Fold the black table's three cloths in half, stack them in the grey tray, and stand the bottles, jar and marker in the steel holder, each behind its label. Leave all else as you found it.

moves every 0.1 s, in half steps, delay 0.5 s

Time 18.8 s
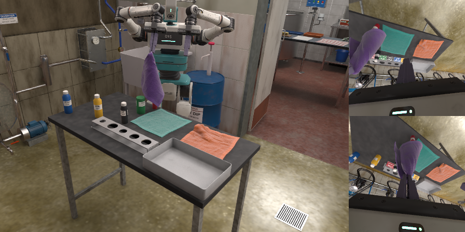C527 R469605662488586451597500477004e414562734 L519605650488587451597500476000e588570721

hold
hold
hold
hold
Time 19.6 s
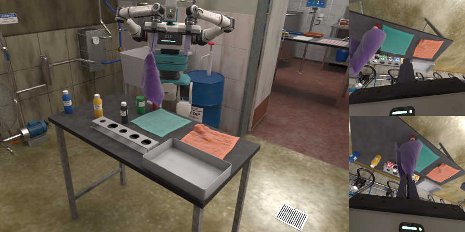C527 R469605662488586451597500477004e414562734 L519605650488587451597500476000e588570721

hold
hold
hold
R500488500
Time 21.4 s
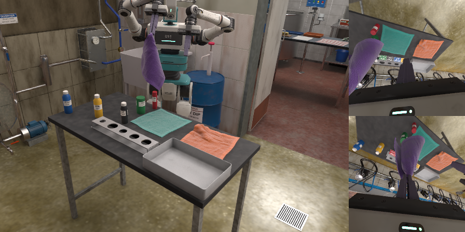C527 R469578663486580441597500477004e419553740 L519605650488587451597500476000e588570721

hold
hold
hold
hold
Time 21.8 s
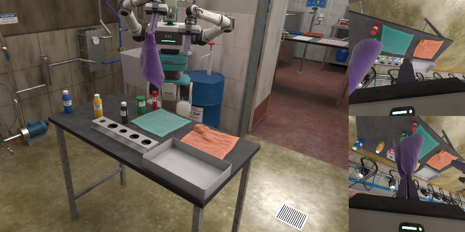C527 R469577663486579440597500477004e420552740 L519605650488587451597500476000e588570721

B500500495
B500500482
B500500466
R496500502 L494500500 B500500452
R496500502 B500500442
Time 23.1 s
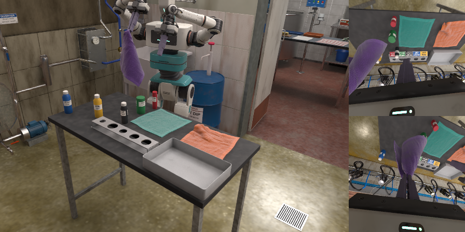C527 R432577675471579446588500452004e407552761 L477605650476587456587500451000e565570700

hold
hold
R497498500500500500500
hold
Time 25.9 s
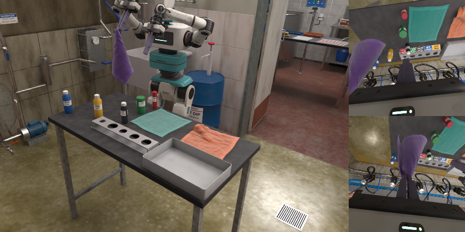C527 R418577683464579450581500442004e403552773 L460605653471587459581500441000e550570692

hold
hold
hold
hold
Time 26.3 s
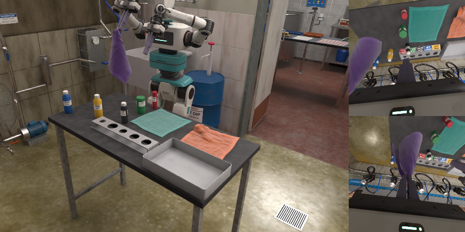C527 R418577683464579450581500442004e403552773 L460605653471587460581500441000e550570692

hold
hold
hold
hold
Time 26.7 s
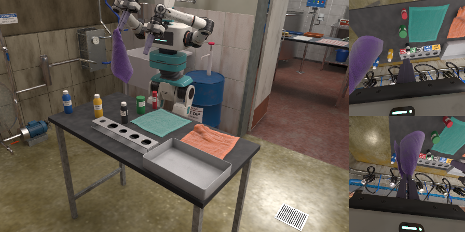C527 R418577683464579450581500442004e403552773 L460605653471587460581500441000e550570692

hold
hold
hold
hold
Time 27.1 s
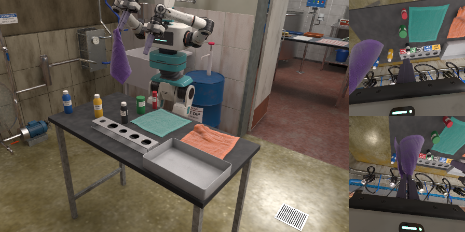C527 R418577683464579450581500442004e403552773 L460605653471587459581500441000e550570692

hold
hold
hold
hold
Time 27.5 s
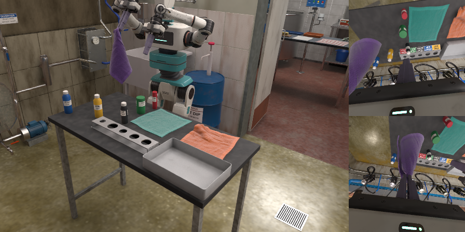C527 R418577683464579450581500442004e403552773 L460605653471587459581500441000e550570692

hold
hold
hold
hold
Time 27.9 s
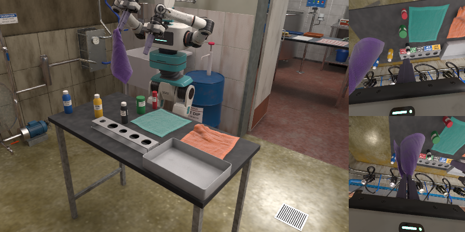C527 R418577683464579450581500442004e403552773 L460605653471587460581500441000e550570692

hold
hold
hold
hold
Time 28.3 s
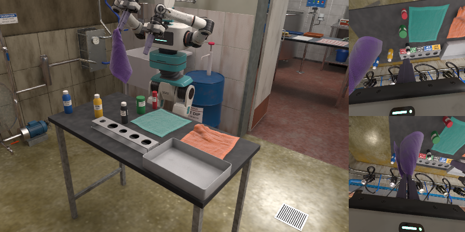C527 R418577683464579450581500442004e403552773 L460605653471587459581500441000e550570692

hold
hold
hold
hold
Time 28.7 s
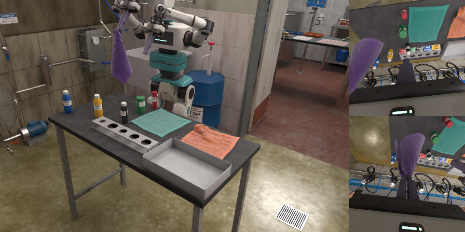C527 R418577683464579450581500442004e403552773 L460605653471587460581500441000e550570692

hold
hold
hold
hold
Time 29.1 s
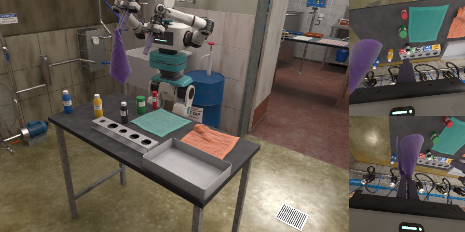C527 R418577683464579450581500442004e403552773 L460605653471587459581500441000e550570692

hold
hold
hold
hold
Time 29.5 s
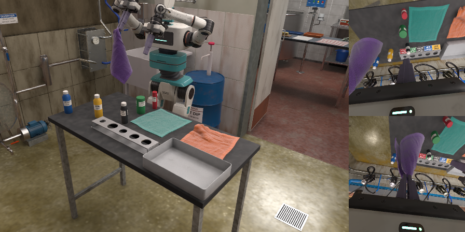C527 R418577683464579450581500442004e403552773 L460605653471587459581500441000e550570692

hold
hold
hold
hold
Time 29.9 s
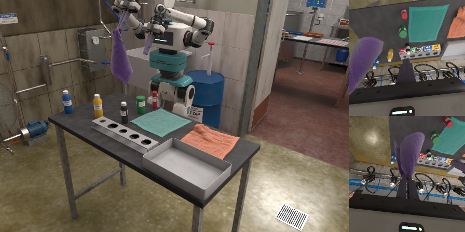C527 R418577683464579450581500442004e403552773 L460605653471587459581500441000e550570692

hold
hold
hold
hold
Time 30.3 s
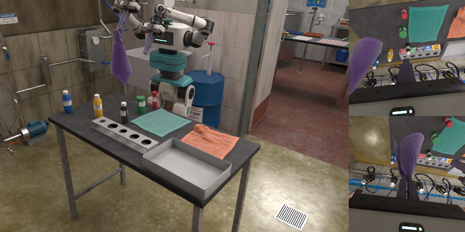C527 R418577683464579450581500442004e403552773 L460605653471587460581500441000e550570692

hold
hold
R504506501499504499500 L506506497501500499500
R507512504500508497500 L511514494503500497540
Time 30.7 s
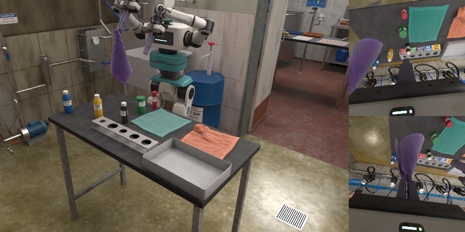C527 R418577683464579450581500442004e403552773 L460605653471587460581500441000e550570692

R516522506498514496500 L522528488507498495540
R524532509497518494500 L532538483510498495540
R532542513497524492500 L542548479512498492540
R536550517495530487500 L549556477514496491540
R539556517495534487500 L550558475514496491534
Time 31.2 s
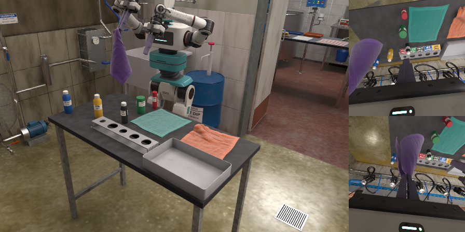C527 R419577683464579450581500441004e403552773 L460605653471587460581500441000e551570692

R540558515495534487500 L549558474514496488500
R542556517495534487500 L543552477512498490500e508514497
R540556518495534487500 L535542483510498493500
R538554518495530487500 L525526488507498495500
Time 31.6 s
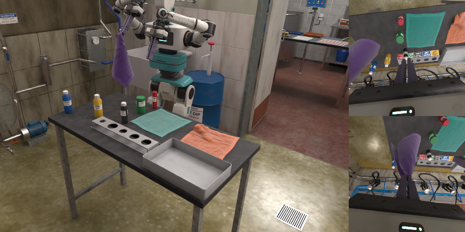C527 R424584685461580454572495431004e404553772 L467614649475591466582500442016e553574690

R535554516495526490500 L515518492
R527552512497520492500 L506510497501500499500
R523548510498512493500 L501502499
R517546508498506496500 L500498500
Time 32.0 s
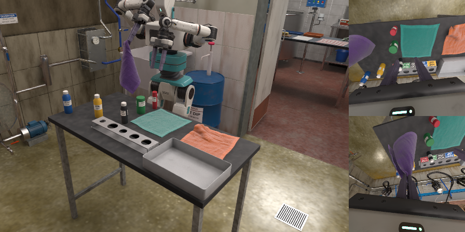C527 R433596689457581461551486415004e409554767 L478627644483595475583500444050e556580689

R512546505
R503546503
R494546500
R484546496
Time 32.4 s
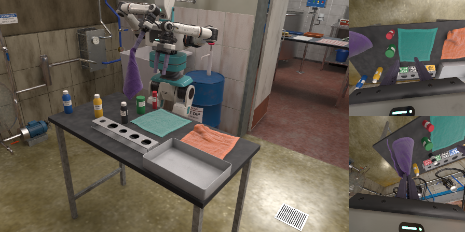C527 R440608692456583467532480407004e412557763 L481631642485596478584500445050e557581688

R477548495
R470548491
R464550489501502499500
R457552488503502497500
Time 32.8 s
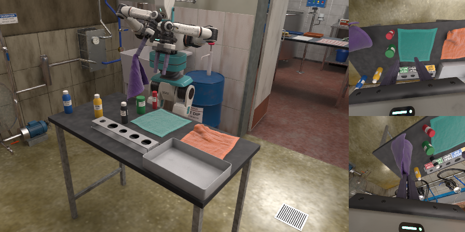C527 R443619693457584467529479407004e412560760 L481631642486597478584500445050e557581688

R451554485503500497500
R444556484504500496500e465526506
R441556481504500493500
R440554483504500493500
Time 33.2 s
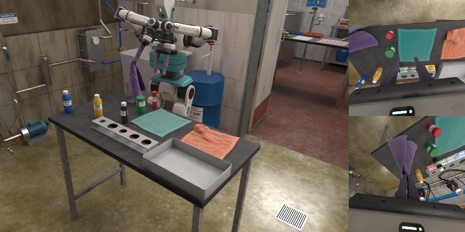C527 R438629692457584467529479407004e408565759 L481631642486597478584500445050e557581688

R438556481504500493500
R438556481505500494500
R438556481505500494500
R438556481504500493500
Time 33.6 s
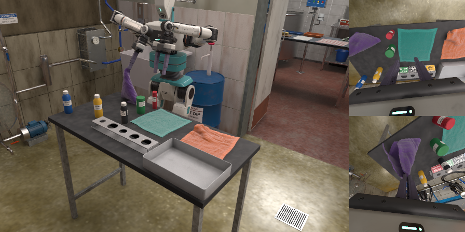C527 R427642689459586470528480406004e400571759 L481631642486596478584500445050e557581688

R438556481504500493500
R438556481504500493500
R438556481504500493500
R438556481505500494500
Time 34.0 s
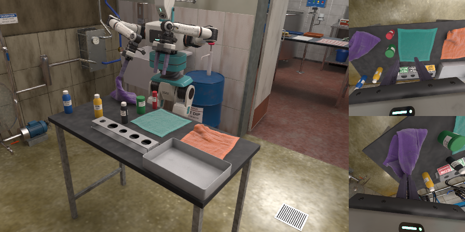C527 R414654685464589473527483405004e393579761 L481631642486596478584500445050e557581688

R438554481505500494500
R443552482503500494500
R444548484501500496500
R448544485503502497500
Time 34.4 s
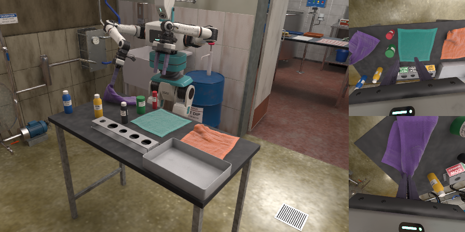C527 R400667680469592477526485405004e387588762 L481631642486596478584500445050e557581688

R453538483
R456534486
R459532489
R468526490
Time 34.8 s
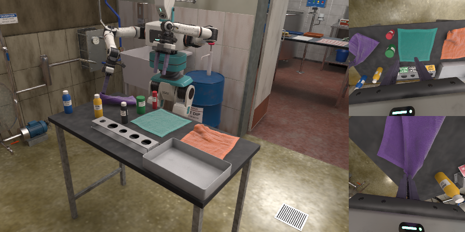C527 R386679676474594480526487404004e386598761 L481631642486596478584500445050e557581688

R476520491
R481514494500500500500
R487508496
hold
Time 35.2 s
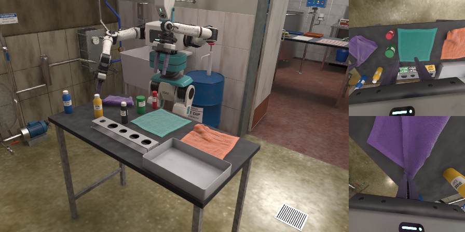C527 R375688673475595482525488404004e389606758 L481631642486597478584500445050e557581688

hold
hold
hold
hold
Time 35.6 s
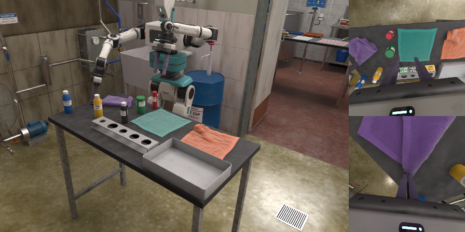C527 R369693671475595482525488404004e392611757 L481631642486597478584500445050e557581688

R500500500500500500540
R500500500500500500540
R500498500500500500540
R500498500500500500540
R500500500500500500528
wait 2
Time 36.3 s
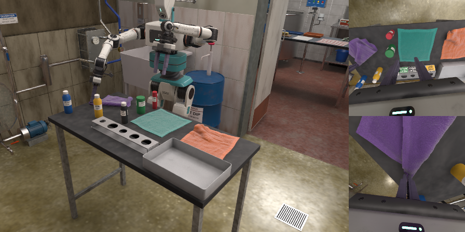C527 R369693671475595481525488404004e392611756 L481631642486597478584500445050e557581688

hold
R500500500
R500496500
R500488500
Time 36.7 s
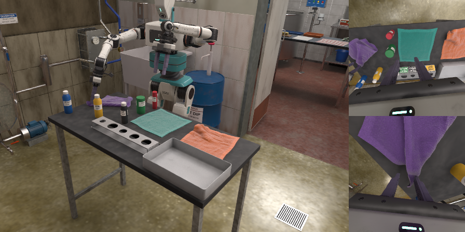C527 R369693671475595481526488404050e392611757 L481631642486597478584500445050e557581688

R500474500 L496504504
R501464501 L489510509
R505458507501494501500 L478524518500498500500
R508462515501488501500 L466536528
R512474525503480500500 L452550540500496500500
R520490535504474501500 L442558548500496500500
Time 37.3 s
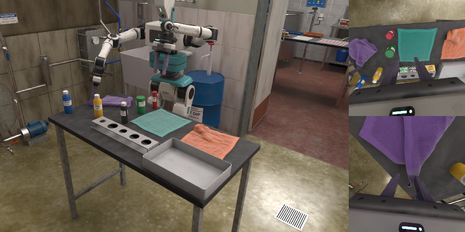C527 R369691671475595481525488404050e391610757 L481631642486597478584500445050e557581688

R526502543506468503500 L440562550500496500500e459510492
R530508547506464503500 L440562550500494500500e454510493
R529510548504464501500 L440562550e449514494
R529512548506464500500 L438562552501496501500e445518495
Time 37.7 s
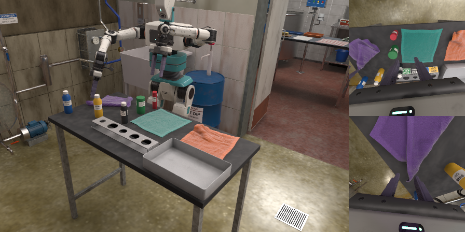C527 R370683674476595480532489406050e387604760 L475637647486596478584500446050e555583688

R529512548507464501500 L438562552501496501500e442520498
R529512548506464503500 L440562550500496500500
R529510548506464503500e479488535 L440562550500496500500
R527510547506464503500 L438562552501496501500
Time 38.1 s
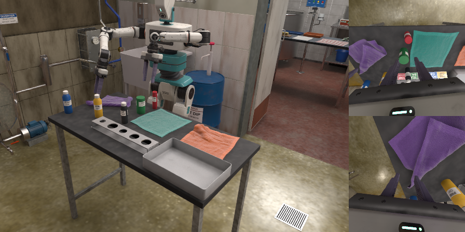C527 R376683683479595478555493417050e378600768 L462651658487597477587499450050e546585686

R526508543504468501500 L440562550500494503500
R523508537506472500500 L440560548499494501500
R517506526504480501500 L445554545
R509506517503488500500 L455546537500498500500e447520519
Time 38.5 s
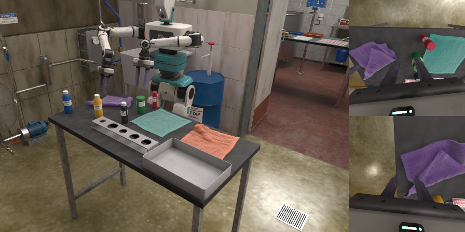C527 R382686694484596476576497435050e372599777 L448665669488597477588499453050e533590685

R505502507 L468534525
R503500503 L481520518
R501500501500500500500 L492510509
R500500500
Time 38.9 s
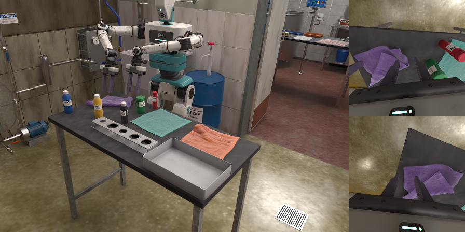C527 R387687702488596476588499453050e368598784 L437677679489597477590500456050e517597688

hold
hold
hold
R500508497
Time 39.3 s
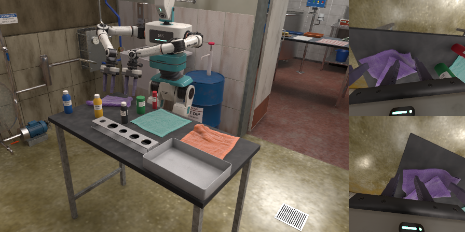C527 R388688704489597477590500457050e368598785 L429685685490597477590499457050e508601691

R498518496500498500500 L500498500500498500500
R498528496
R497532497500496500500 L500500500
R497528497
R499522499
R501516499
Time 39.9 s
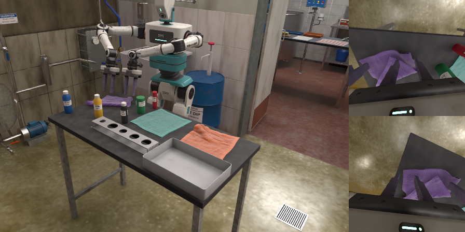C527 R388688704489597476591500457050e368598785 L429685686489597477590500457050e508601691

R501510499500500500487
R503506500
R506506497500500500475
R508504497
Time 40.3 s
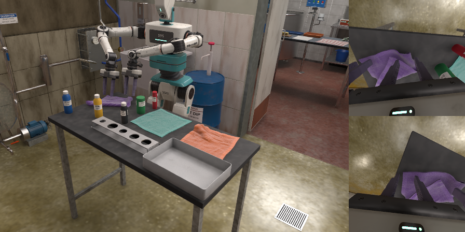C527 R388694704490597476591500460050e368601784 L429685686489597476591500458050e508601691

R511504497500500500463
R504506498
R501506501501500501493
R504504498501500501494
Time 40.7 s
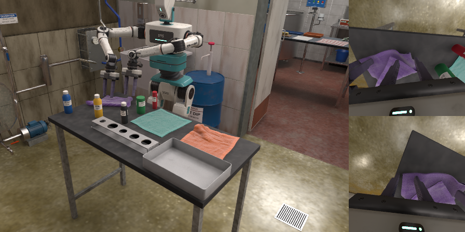C527 R388697703490597476591500460050e368602783 L429685686489597476591500458050e508601691

R506506500
hold
hold
hold
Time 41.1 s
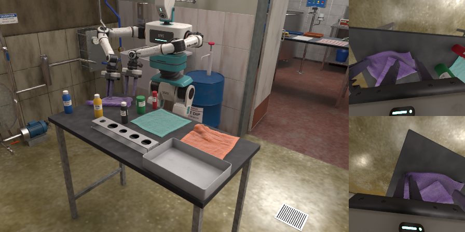C527 R390697702490596476592500460013e369602782 L429685686489597476591500458050e508601691

hold
hold
hold
hold
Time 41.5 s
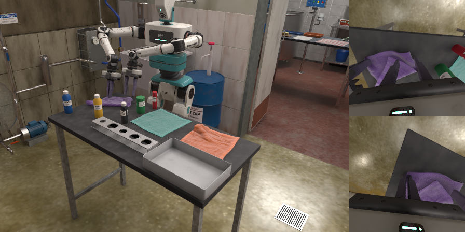C527 R390696702489596476591501460006e369602781 L429685686489597476591500458050e508601691

hold
R500502503
R496494504
R489486506 L497500500
R482476508 L492498503
R475474512 L485498508
R467476515 L481496509
R460480517 L478496509
R458484519 L478496509
R460486517 L483498509
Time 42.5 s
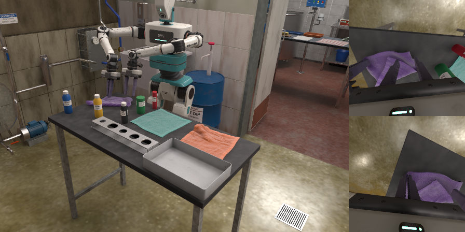C527 R389695703489597476591500460006e369602782 L429685686489597476591500458050e508601691

R464488516 L489498506
R472490512
R482494508e496492513
R492498503e500490503
